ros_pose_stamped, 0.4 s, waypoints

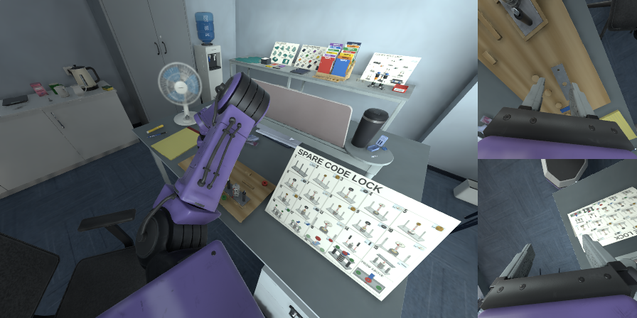R 461 -165 461, 0 0 -100, 0 100 0, 94. L 314 625 103, -1 -1 -100, -84 54 0, 48. Base. Head 56 42. Camera 97 69 627, 42 62 -67, 83 -56 0
right_pose: {position: {x: 0.4610, y: -0.1645, z: 0.4614}, orientation: {x: 0.000, y: 1.000, z: 0.000, w: 0.001}}
right_gripper: {position: 0.0940}
left_pose: {position: {x: 0.3135, y: 0.6249, z: 0.1033}, orientation: {x: 0.479, y: -0.878, z: 0.002, w: 0.004}}
left_gripper: {position: 0.0483}
base: {forward: 0.0000, left: 0.0000, turn_left: 0.000}
head: {pan: 0.978, tilt: 0.731}

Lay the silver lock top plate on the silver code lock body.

right_pose: {position: {x: 0.4611, y: -0.1643, z: 0.4615}, orientation: {x: 0.000, y: 1.000, z: 0.000, w: 0.001}}
left_pose: {position: {x: 0.3074, y: 0.6678, z: 0.0485}, orientation: {x: 0.696, y: -0.718, z: 0.001, w: 0.000}}
